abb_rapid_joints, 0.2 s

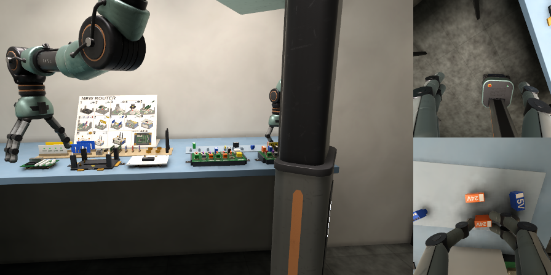R joints -41 53 65 78 -37 106, 109 -621 32, 1 0 -100, -76 -65 -1, 23, tips 0 -20 145, 12 20 146, -12 20 146. L joints 24 0 69 0 -93 90, 545 237 155, 0 0 -100, 0 -100 0, 126, tips 0 75 145, 12 -74 147, -12 -74 147. Torso joints 937. Base. Camera -186 606 334, 48 -85 -21, -87 -49 -1
T_ROB_R: MoveAbsJ [-41.3,52.6,65.0,77.8,-37.1,105.9], vmax, fine, tool0;
T_ROB_R: g_MoveTo 23.2;
T_ROB_R: Set_thumb [0.0,-20.0,144.9];
T_ROB_R: Set_index [11.5,20.2,146.3];
T_ROB_R: Set_middle [-11.5,20.3,146.2];
T_ROB_L: MoveAbsJ [23.9,0.0,68.8,0.0,-92.7,90.0], vmax, fine, tool0;
T_ROB_L: g_MoveTo 126.1;
T_ROB_L: Set_thumb [0.0,75.1,145.4];
T_ROB_L: Set_index [11.5,-74.1,146.5];
T_ROB_L: Set_middle [-11.5,-74.1,146.5];
Set_torso [936.9];
Set_base [0.0,0.0,0.0];

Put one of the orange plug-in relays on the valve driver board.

T_ROB_R: MoveAbsJ [-45.3,55.7,68.8,79.0,-35.7,109.0], vmax, fine, tool0;
T_ROB_R: g_MoveTo 8.4;
T_ROB_R: Set_thumb [0.0,-16.0,143.5];
T_ROB_R: Set_index [11.5,16.8,145.5];
T_ROB_R: Set_middle [-11.5,16.7,145.4];
Set_base [0.0,0.1,0.0];
